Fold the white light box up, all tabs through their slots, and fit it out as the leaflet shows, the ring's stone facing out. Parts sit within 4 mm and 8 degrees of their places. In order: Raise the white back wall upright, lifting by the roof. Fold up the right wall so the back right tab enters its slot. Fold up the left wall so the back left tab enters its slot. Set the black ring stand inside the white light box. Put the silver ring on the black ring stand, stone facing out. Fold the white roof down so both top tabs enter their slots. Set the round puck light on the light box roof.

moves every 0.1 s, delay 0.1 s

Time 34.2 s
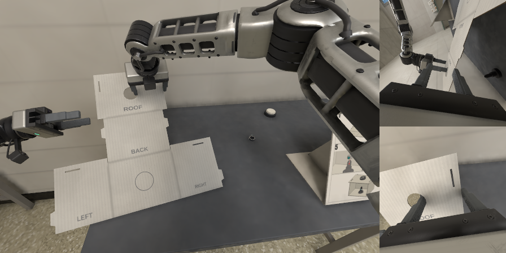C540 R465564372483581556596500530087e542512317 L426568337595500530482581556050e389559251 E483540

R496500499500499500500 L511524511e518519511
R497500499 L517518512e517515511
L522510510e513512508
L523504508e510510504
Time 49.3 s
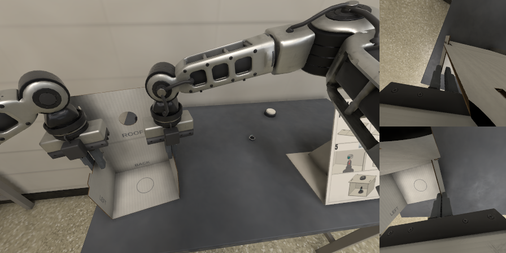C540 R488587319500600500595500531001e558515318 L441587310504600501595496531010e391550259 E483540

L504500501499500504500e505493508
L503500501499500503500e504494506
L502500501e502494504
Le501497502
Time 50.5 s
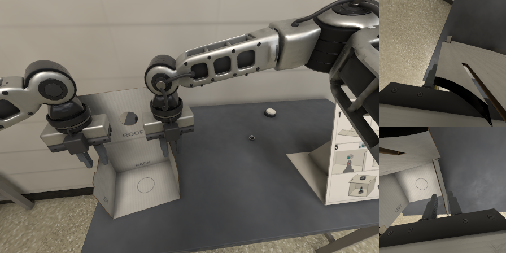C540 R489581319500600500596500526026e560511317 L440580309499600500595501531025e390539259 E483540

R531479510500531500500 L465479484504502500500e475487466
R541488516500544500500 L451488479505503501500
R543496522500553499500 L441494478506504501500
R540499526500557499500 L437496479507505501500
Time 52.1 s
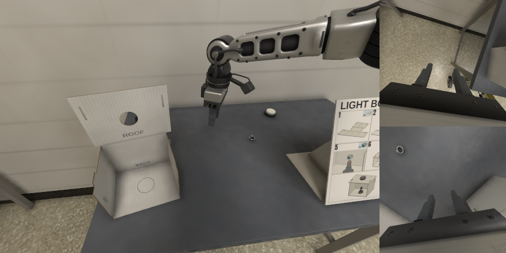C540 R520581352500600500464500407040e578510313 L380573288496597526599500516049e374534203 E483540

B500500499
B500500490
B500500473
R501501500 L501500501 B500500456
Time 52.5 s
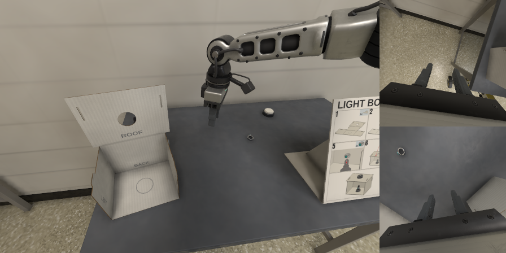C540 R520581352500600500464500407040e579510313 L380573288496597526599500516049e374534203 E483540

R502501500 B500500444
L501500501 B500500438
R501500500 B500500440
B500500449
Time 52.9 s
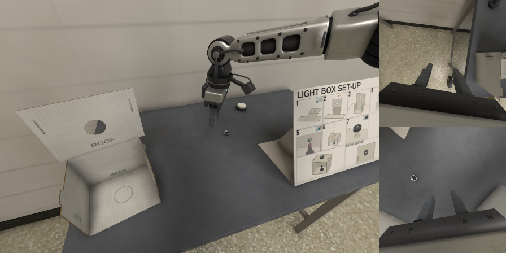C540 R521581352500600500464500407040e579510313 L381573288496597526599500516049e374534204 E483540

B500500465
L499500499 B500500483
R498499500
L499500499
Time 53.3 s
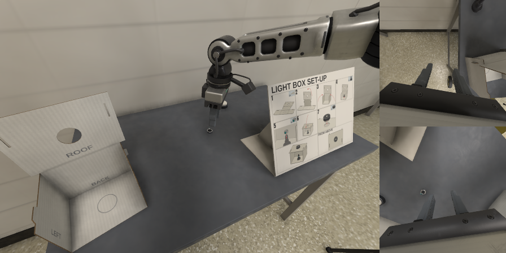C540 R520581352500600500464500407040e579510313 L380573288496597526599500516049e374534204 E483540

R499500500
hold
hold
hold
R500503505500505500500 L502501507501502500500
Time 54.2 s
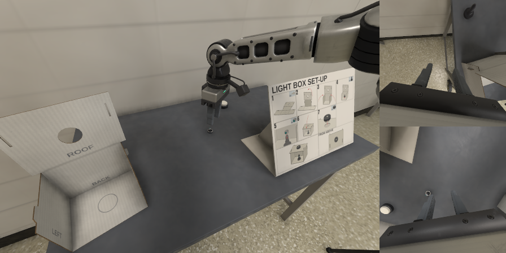C540 R521587361500600500436500423040e574514316 L383576302500594535600498505049e373536212 E483540

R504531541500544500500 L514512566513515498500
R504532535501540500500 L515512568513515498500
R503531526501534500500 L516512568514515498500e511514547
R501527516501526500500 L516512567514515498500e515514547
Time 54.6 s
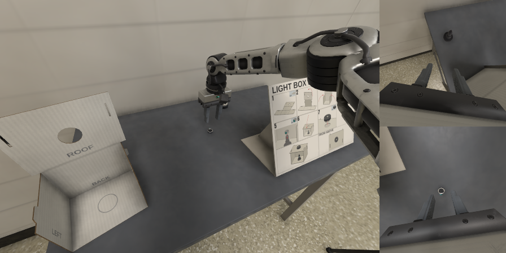C540 R523600376500600499404500472040e563524320 L389581330513586550598496482049e376542231 E483540

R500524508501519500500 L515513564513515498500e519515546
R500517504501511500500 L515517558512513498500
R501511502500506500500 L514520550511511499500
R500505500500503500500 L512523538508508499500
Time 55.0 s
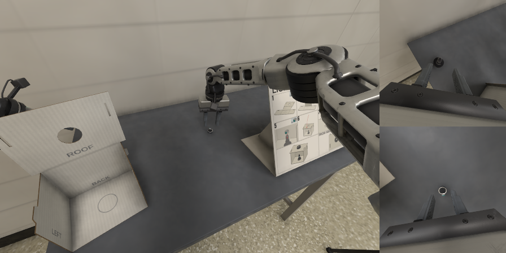C540 R523608378500600500400500491040e559529321 L395588355526576560592498462049e385549250 E483540

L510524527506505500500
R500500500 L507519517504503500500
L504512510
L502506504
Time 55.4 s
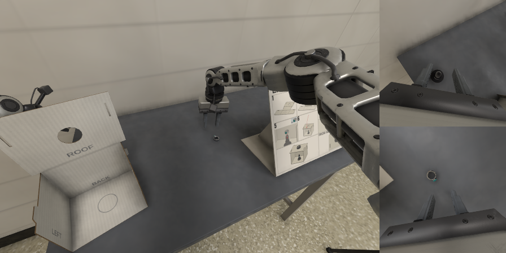C540 R523608378500600500400500492040e559530321 L399596364530572562590500457049e392554258 E483540

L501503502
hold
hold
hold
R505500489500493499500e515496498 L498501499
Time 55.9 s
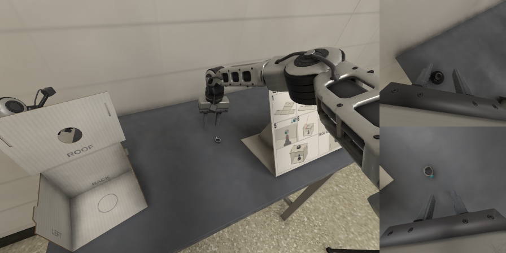C540 R523608378500600500400500492040e559530321 L399597364530572562590500457049e393554259 E483540

R510501478500485499500 L497504499501501500500
R514506469500480500500 L496515498
R515512465500478500500 L496526499
R511517475500484500500 L497530500
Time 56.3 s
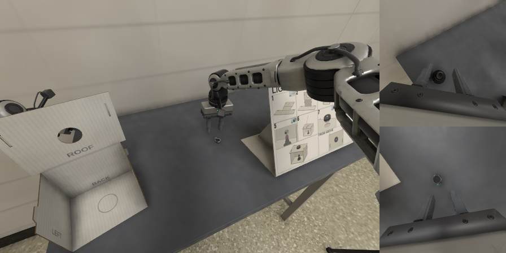C540 R527610368501600500405501470040e573526318 L397602364530572563590500456049e394557259 E483540

R505519489499493500500 L499527500
R501515497499498500500 L499518500
R500507500 L500509500
R500502500
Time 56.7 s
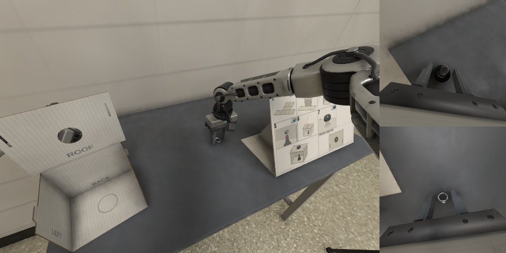C540 R530617363501600500409501459040e574529318 L397611364531572563590500456049e397561260 E483540

R499501500500500500460 L500501500500500500460
L500500500500500500460
L500500500500500500460
L500500500500499500490
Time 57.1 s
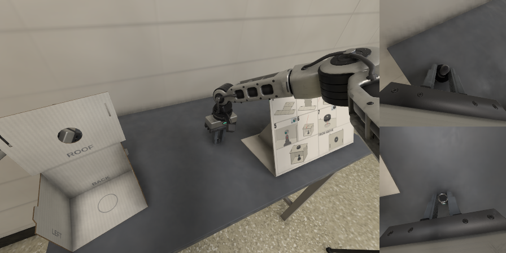C540 R529617364501600500409501459022e574529318 L397612364531571563590500456022e397561260 E483540

L500500500500500500490
L500500500500500500490
hold
hold
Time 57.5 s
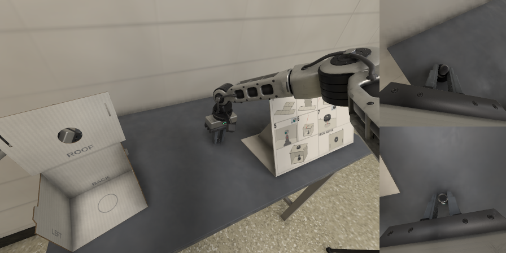C540 R529617364501600500409501459022e574529318 L397612364530571563590500457022e397561260 E483540

hold
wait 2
R500493500500496500500 L500493500
R500484499500490500500 L499484499
R497473497500480500500 L497473494500498500500e483486488
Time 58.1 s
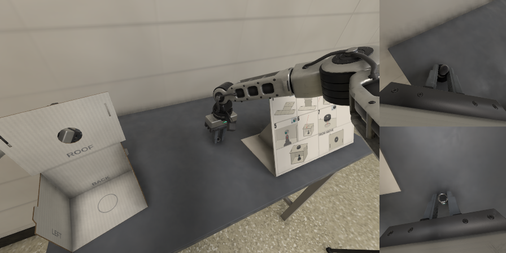C540 R529614363501600500412501453022e575527317 L397609364530571563590500457022e395560259 E483540

R494467494500470500500 L495466486500496500500
R488465489499461500500 L490464473500492500500
R483469484499455500500 L486466460500488500500
R478473480500449500500e497486499 L482470449500484499500
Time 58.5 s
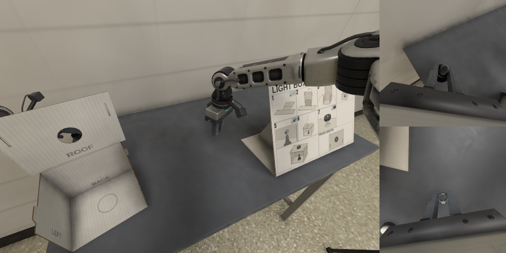C540 R524600359500600500450500414022e577521316 L393594353522572566595501468022e383552244 E483540

R475476478500446500500e495486499 L480472442500482499500
R474478477499445500500 L479474439499481499500
R474478476499444500500 L479475439499481499500
R474478476500443500500 L481476439498481500500
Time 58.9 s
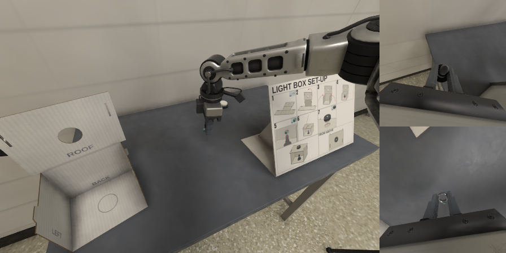C540 R513590349500600500529500404022e575516316 L384582327503572570600500496022e374543217 E483540

R474478477500443500500 L485477439497481499500
R473478477499444500500e487491501 L497480441493480498500
R473478476499444500500e485490501 L509484444488480496500
R474478476500444500500e485491501 L524487447483480494500
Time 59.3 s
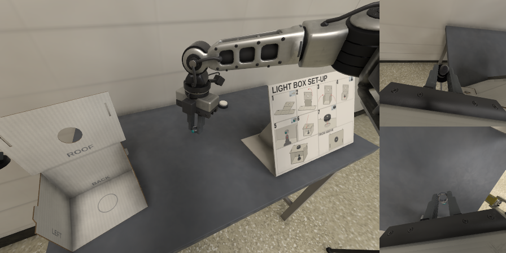C540 R502580339500600500591500459022e570513316 L383573301486578561597498525022e375534198 E483540

R474479477500444500500e483494502 L537491450480480492500
R475480478499446500500e482495502 L547493459479482492500
R477481480499451500500e483495501 L552495470481485493500
R483486485500463500500 L556496488486489495500
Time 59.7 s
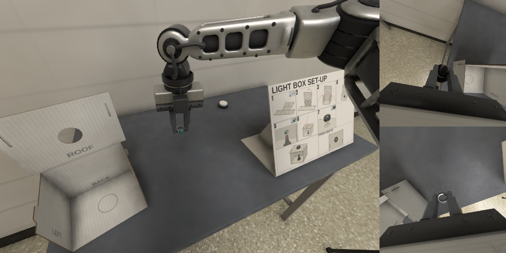C540 R491571329500600500593500536022e562510317 L402570284483593533587498550022e374535206 E483540

R489491490500476500500 L558496505492493497500e504509574
R495496496500488500500 L559497520497496499500e513505581
L558500528501498501500e521492577
R500500500 L552508529505500503500e524483563
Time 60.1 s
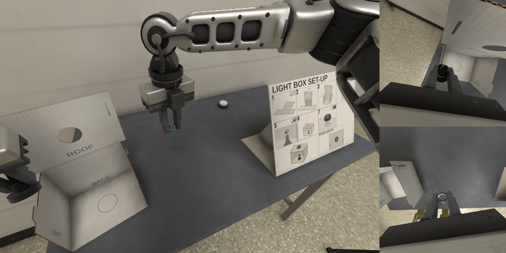C540 R489568326500600500582500557022e560510317 L427569290482595526582500557022e378536239 E483540

L543517527508500505500e524487550
Re501502500 L529533521512500507500e521506536
L517545515515500509500
L507553508517501511500
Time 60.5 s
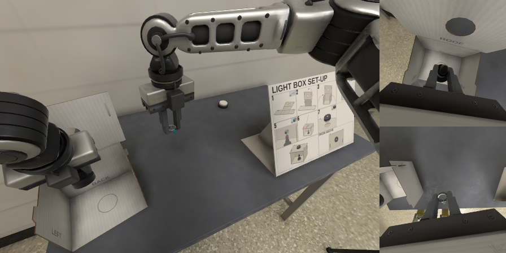C540 R488568326500600500583500556022e560510317 L440582300471587540582501557022e387537256 E483540

L501553505517501511500
L500542502514501508500
L499527501509501505500e506517502
L499514500504500502500e503506501
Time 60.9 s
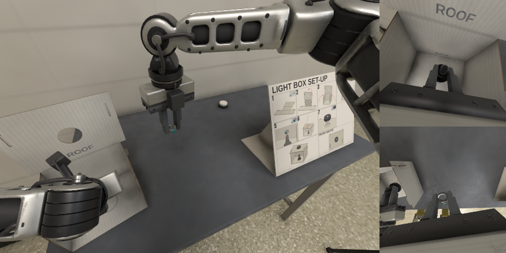C540 R489568326500600500583500556022e560510317 L441600301461573557583500556022e391549259 E483540

L499505500501500501500
hold
hold
hold
L499501498
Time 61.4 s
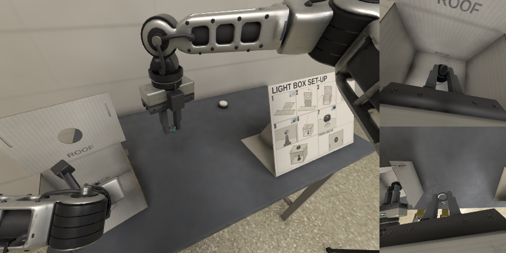C540 R489569326500600500583500556022e560510317 L440601301461572557583500556022e392550259 E483540

L499504497
L498511497
L498518498
L499519499
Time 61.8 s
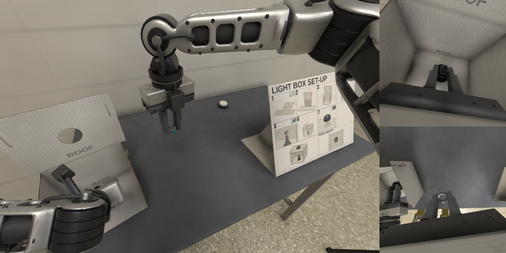C540 R489569326500600500583500556022e560510317 L440606300461572557583500556022e391552258 E483540

L500517500
L500512500
L500507500500500499522
hold
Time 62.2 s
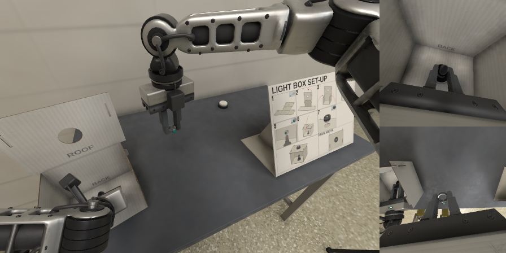C540 R489569326500600500583500556022e560510317 L440611300461572557583500556040e392555257 E483540

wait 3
L500500500
hold
hold
L500492500
L500482500e498489503
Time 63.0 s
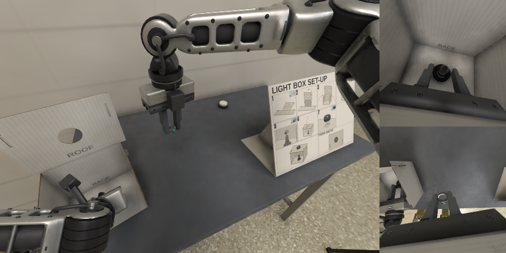C540 R489569326500600500583500556022e560510317 L440610300461572557583500556044e392555257 E483540

L500467500497500498500e494479502
R499500500 L498455500492500495500e491471497
R493500496 L495446498486500492500e486464490
R484502491 L493443496482500489500e483462484
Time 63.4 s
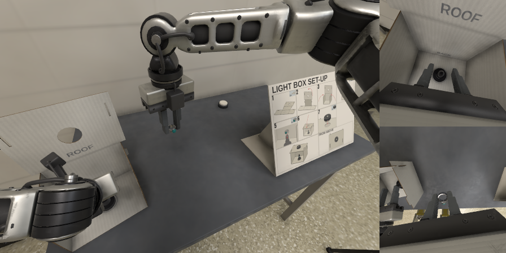C540 R487569326500600500583500556022e559510317 L439592300467581549583500556044e387542256 E483540

R471504484 L487448490480502488500
R459505478 L479457483480504488500
R450505473 L468470473482506490500
R446505471e449501492 L458481465485508492500
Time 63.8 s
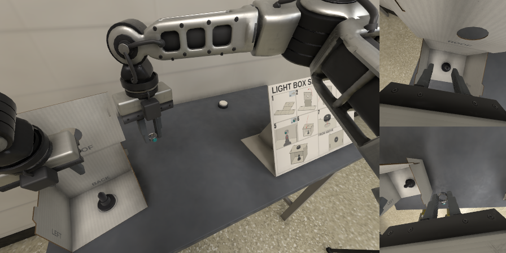C540 R471571317501600500583500556022e543510316 L430573292484595525586501551044e378532241 E483540

R446507471e447501487 L452490459486510493500
R448509472 L449494456487511494500
R454514475 L450496457488510495500
R461519478 L454496461489509495500
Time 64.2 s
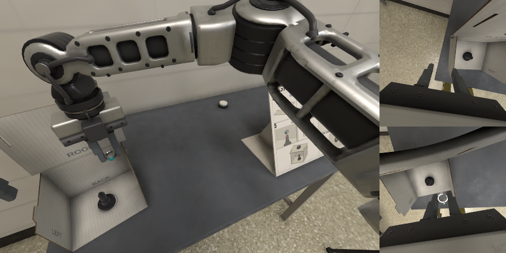C540 R449575304501600500583499556022e521512310 L409569274496600509593501537044e373531211 E483540

R472528485 L466498471492507497500
R482536491 L478499482495504498500
R492540496 L489500491497502499500
R497538499 L496500497498501500500
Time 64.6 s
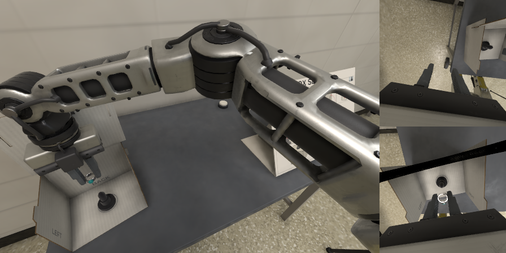C540 R440589299500600500583500556022e511521306 L399568265501600501595499530044e375532199 E483540

R499529500
R500518500
R500509500
hold
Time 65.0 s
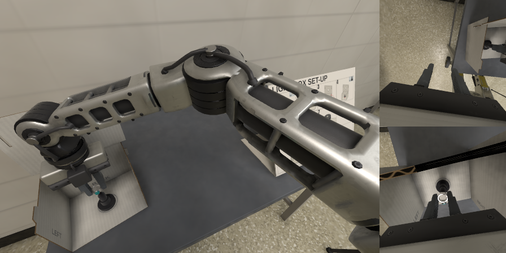C540 R440598299500600500583500556022e510526306 L399568265500600500595500530044e375532199 E483540

hold
hold
R501502500
R501505500
R501513499
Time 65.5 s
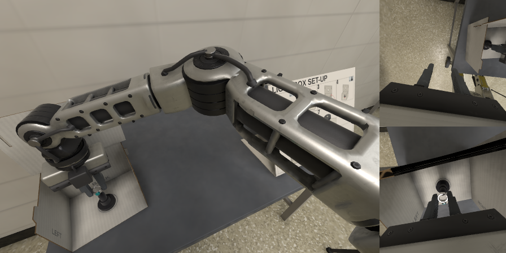C540 R440599299500600500583500556022e510527306 L399568265500600500595500530044e375532199 E483540

R500519499
R500520499
R500517500
R500512500
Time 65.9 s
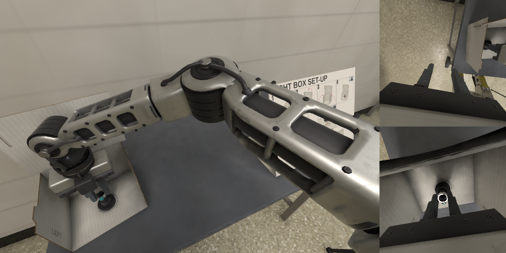C540 R441606299500600500583500556022e509531306 L399568265500600500595500530044e375532199 E483540

R500507500500499500514
hold
R500501500500500500500
hold
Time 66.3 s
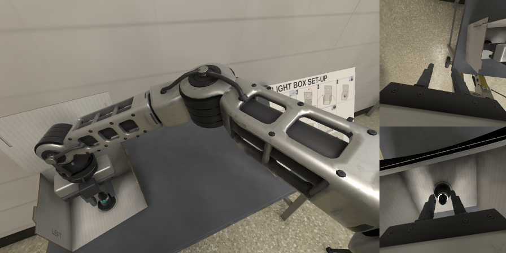C540 R441609299500600500582500557036e509532306 L399568265500600500595500530044e375532199 E483540

hold
hold
R500492500
R500481500
R501465500
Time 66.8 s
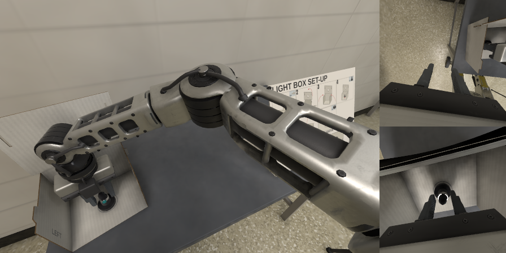C540 R441607299500600500582500557036e509530306 L399569265500600500595500530044e375532199 E483540

R503452500e508469502
R507444502500501500500
R513443502
R526452504500503500500
